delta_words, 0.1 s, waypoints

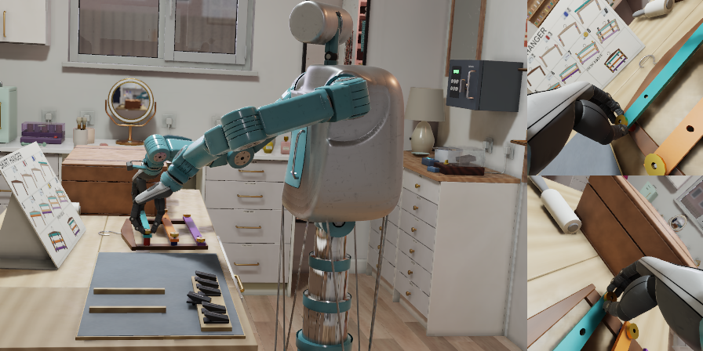R -369 470 2273, 0 100 0, -44 -1 90, 16, tips 15 33 123, 23 63 125, 6 65 125. L -295 470 1963, 0 100 -1, 100 0 5, 14, tips 17 -33 124, 24 -63 125, 6 -60 125. Base. Camera 530, 1 15 99, 100 -5 0

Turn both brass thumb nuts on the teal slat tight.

R right 1 near 2 tipaway 0 close 15t501513496i499493498m500489495 L right 1 up 2 away 3 cw 3 close 13t495474489i497517494m500511495 B500500500
